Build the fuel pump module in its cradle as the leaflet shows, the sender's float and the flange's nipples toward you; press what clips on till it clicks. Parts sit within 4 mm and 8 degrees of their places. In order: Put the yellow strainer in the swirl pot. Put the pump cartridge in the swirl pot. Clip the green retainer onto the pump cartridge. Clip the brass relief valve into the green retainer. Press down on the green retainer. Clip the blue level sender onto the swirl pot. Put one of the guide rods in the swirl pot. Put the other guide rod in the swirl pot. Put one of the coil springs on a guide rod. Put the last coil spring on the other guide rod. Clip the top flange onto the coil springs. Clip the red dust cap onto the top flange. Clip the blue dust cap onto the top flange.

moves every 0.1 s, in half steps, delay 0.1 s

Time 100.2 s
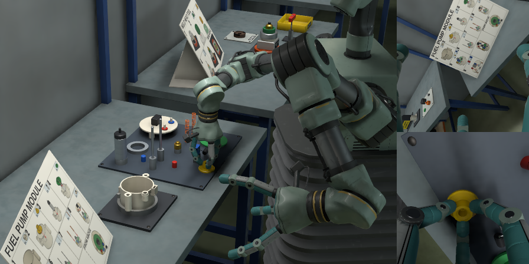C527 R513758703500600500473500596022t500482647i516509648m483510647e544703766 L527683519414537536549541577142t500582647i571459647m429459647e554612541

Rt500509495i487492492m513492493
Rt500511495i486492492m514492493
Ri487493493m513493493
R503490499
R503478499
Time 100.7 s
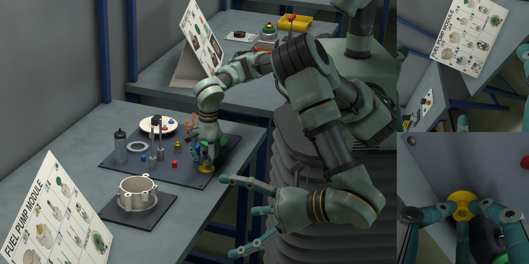C527 R513759703500600500473500596019t500482646i515508646m484509646e544703766 L526683519414537536549541577142t500582647i571459647m429459647e554612541

R502466501
R502460501
R502460501
R502466501
hold
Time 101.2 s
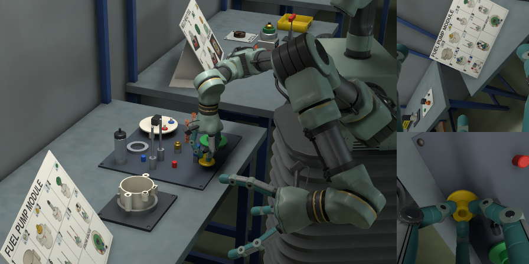C527 R513752703500600500472500596019t500482646i515508646m484509646e543700766 L526683519414537536549541577142t500582647i571459647m429459647e554612541

Ri486494493m512492493
hold
hold
R492480490499506509500
R483462479498512518500
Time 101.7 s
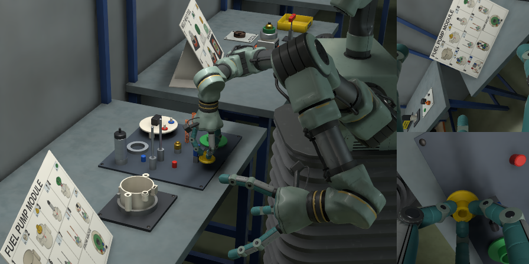C527 R513750703500600500473500596019t500482646i514508646m484509646e542698766 L526683519414537536549541577142t500582647i571459647m429459647e554612541

R472446464496518527500e468478483
R464444453495520533500e458468476
R455444445492522536500e452462472
R450448439488522535500e452464467
R443454434486524531500e448460459
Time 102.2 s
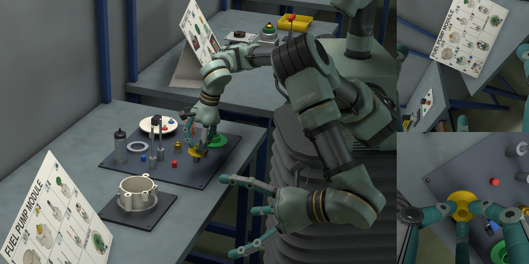C527 R504739693477597498487499599019t500482646i514509646m483509646e535693763 L526683519414537535549541577142t500582647i571459647m429459647e554612541

R436460427482526526500e445458450
R427466419480528515500e441466438
R420472411481528504500e439470426
R415480408484528489500e439484409
R414486407488528479500e440492396
